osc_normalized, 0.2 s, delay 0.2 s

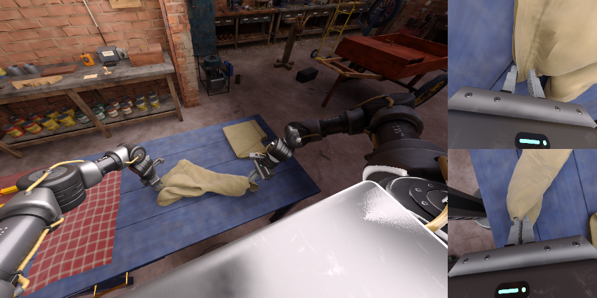R 383 -265 913, 4 48 -88, 100 -8 0, 4. L 575 175 796, 0 0 -100, -90 -43 0, 22. Base. Camera 120 -28 1546, 58 -23 -78, -37 -93 0

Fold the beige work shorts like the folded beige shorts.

[0.000, 0.000, 0.000, 0.000, 0.000, 0.000, 0.96, 0.000, 0.000, 0.000, -0.003, 0.003, -0.001, 0.74, 0.000, 0.000, 0.000]
